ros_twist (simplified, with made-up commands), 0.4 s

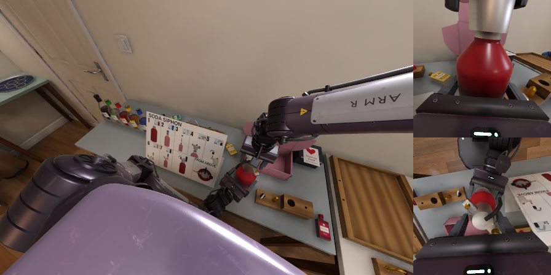R 425 12 246, 0 0 -100, -8 100 0, 64. L 435 10 107, 94 -30 -17, -30 -95 0, 93. Base. Camera 121 38 726, 53 31 -79, 49 -87 0

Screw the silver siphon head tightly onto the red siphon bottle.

right_twist: {linear: {x: 0.000, y: 0.000, z: -0.003}, angular: {x: 0.00, y: 0.00, z: 0.00}}
right_gripper: {position: 0.024}
left_twist: {linear: {x: 0.000, y: 0.000, z: 0.000}, angular: {x: 0.00, y: 0.00, z: 0.00}}
left_gripper: {position: 0.083}
cmd_vel: {linear: {x: 0.000, y: 0.000}, angular: {z: 0.000}}
